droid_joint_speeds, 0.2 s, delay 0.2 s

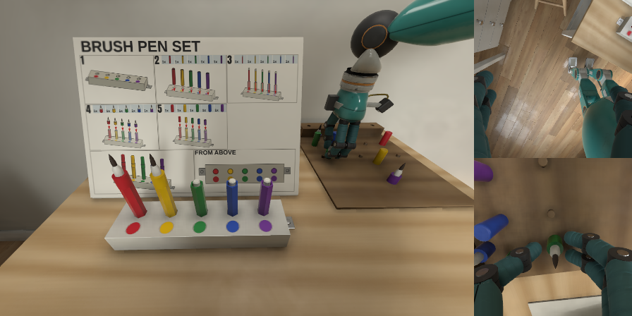R joints 50 76 -59 95 82 -72 -121, 428 -406 32, 1 1 -100, -88 48 0, 25, tips 0 -22 145, 12 21 147, -12 21 147. L joints 6 129 23 108 -47 94 -60, 313 358 418, 0 -1 -100, 1 -100 1, 126, tips 0 75 145, 12 -74 147, -12 -74 147. Torso joints 486. Base. Head -24 37. Camera 188 -35 277, 73 -33 -60, -41 -91 0

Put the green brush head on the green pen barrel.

[0.00, 0.00, 0.00, 0.00, 0.00, 0.00, 0.00, 0.94, 0.000, 0.026, -0.001, 0.000, -0.019, 0.000, 0.000, -0.023, 0.000, 0.00, 0.00, 0.00, 0.00, 0.00, 0.00, 0.00, 0.00, 0.000, 0.000, 0.000, 0.000, 0.000, 0.000, 0.000, 0.000, 0.000, 0.000, 0.000, 0.000, 0.00, 0.00, 0.00]
